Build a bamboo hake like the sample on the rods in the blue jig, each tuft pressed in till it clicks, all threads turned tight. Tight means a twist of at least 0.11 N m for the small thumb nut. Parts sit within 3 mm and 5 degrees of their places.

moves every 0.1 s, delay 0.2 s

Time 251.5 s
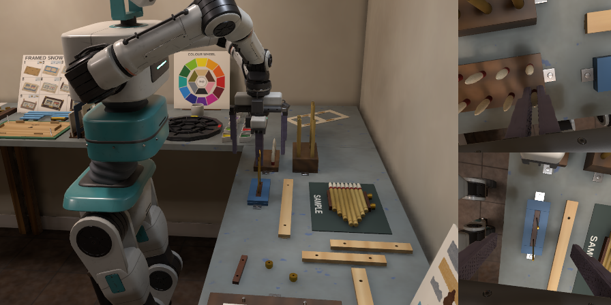C522 R519623559500600500599500487128e494518498 L522651605500600500487500401010e495550666

L502472501
L508467504
L517466507
L527468511
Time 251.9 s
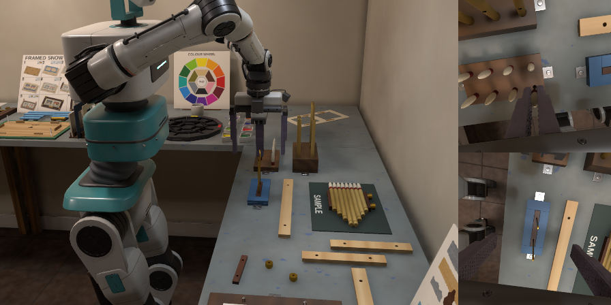C522 R519623559500600500599500487128e494518498 L523641605500600500487500401010e493546668

L534472515
L538475516e501491497
L540476516e504490493
L540476516
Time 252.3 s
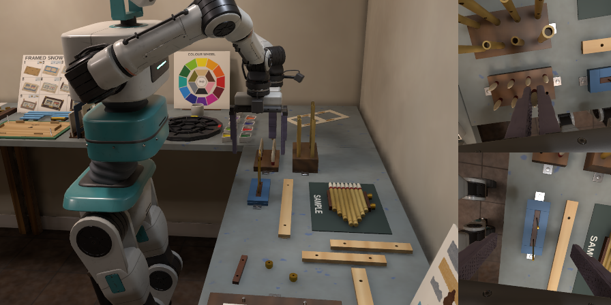C522 R519623559500600500599500487128e494519498 L535628611499600499488499401010e491541669

L538479515
L531486513
L522494510
L513501505
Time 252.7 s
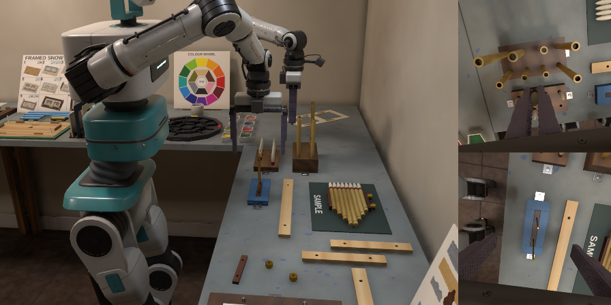C522 R519623559500600500599500487128e494518498 L552618618499600499487499401010e494538665

L505504502
L501503501
hold
hold
